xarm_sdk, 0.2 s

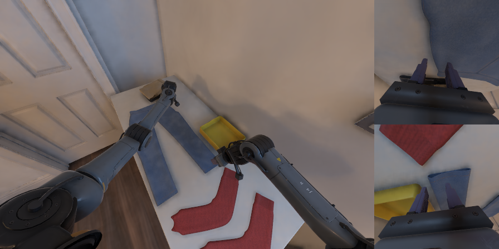R 520 95 48, 10 33 -94, -96 29 0, 44. L 657 610 39, 12 39 -91, -95 30 0, 46. Base. Head 40 52. Camera 217 48 676, 47 40 -79, 64 -77 0
right.set_servo_cartesian([519.9, 94.6, 48.3, 179.9, 20.0, -107.2])
right.set_gripper_position(398)
left.set_servo_cartesian([656.9, 610.4, 39.2, 180.0, 23.8, -107.4])
left.set_gripper_position(414)
base.move(0.0, 0.0, 0.0)
head.move(40.1, 52.0)

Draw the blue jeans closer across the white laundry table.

right.set_servo_cartesian([520.2, 94.6, 34.7, 180.0, 20.1, -107.2])
left.set_servo_cartesian([656.8, 609.4, 29.8, 180.0, 23.8, -107.4])
head.move(39.9, 52.0)
